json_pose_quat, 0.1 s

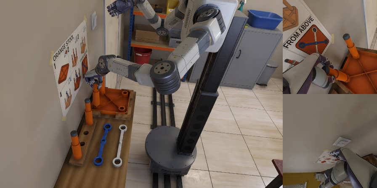R 505 -66 544, -3 99 14, 90 8 -43, 96, tips 15 -12 123, 21 106 124, 4 106 125, -13 107 122, -28 104 102. L 577 223 185, 0 1 -100, -86 51 0, 20, tips 16 -29 124, 24 -64 125, 6 -64 125, -10 -43 56, -22 -42 51. Base. Camera 347 1073 839, -2 -78 -62, -99 -5 10
{"right": {"position": [0.505, -0.066, 0.544], "rotation": [0.644, -0.551, -0.356, -0.393], "gripper": 0.096, "thumb": [0.015, -0.012, 0.123], "index": [0.021, 0.106, 0.124], "middle": [0.004, 0.106, 0.125], "ring": [-0.013, 0.107, 0.122], "little": [-0.028, 0.104, 0.102]}, "left": {"position": [0.577, 0.223, 0.185], "rotation": [0.002, -0.493, 0.870, 0.003], "gripper": 0.020, "thumb": [0.016, -0.029, 0.124], "index": [0.024, -0.064, 0.125], "middle": [0.006, -0.064, 0.125], "ring": [-0.010, -0.043, 0.056], "little": [-0.022, -0.042, 0.051]}, "base": [0.000, 0.000, 0.000]}

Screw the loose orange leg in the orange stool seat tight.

{"right": {"position": [0.506, -0.066, 0.544]}, "left": {"position": [0.578, 0.224, 0.184], "rotation": [0.002, -0.497, 0.868, 0.002], "gripper": 0.004, "thumb": [0.016, -0.042, 0.120], "index": [0.023, -0.058, 0.123], "middle": [0.006, -0.059, 0.123], "ring": [-0.010, -0.044, 0.055], "little": [-0.021, -0.042, 0.051]}}
